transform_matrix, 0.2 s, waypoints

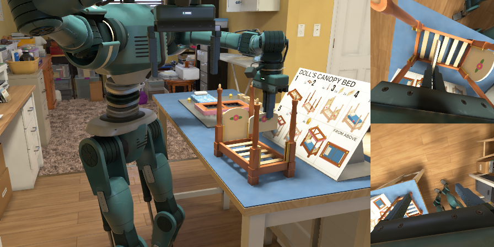R 456 -346 361, 0 0 -100, -72 -70 0, 110. L 511 39 182, 0 1 -100, -82 58 0, 4. Base. Camera 811 -925 462, -50 81 -30, 85 52 -1
right matrix: 0.696 -0.718 0.000 0.456 -0.718 -0.696 0.000 -0.346 0.000 0.000 -1.000 0.361; gripper: 0.110
left matrix: -0.577 -0.817 0.004 0.511 -0.816 0.577 0.007 0.039 -0.008 0.001 -1.000 0.182; gripper: 0.004
base: 0.000 0.000 0.000

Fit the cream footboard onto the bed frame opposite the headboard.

right matrix: 0.696 -0.718 0.000 0.456 -0.718 -0.696 0.001 -0.346 0.000 0.000 -1.000 0.361
left matrix: -0.606 -0.795 0.016 0.533 -0.795 0.607 0.009 0.010 -0.016 -0.007 -1.000 0.179; gripper: 0.000
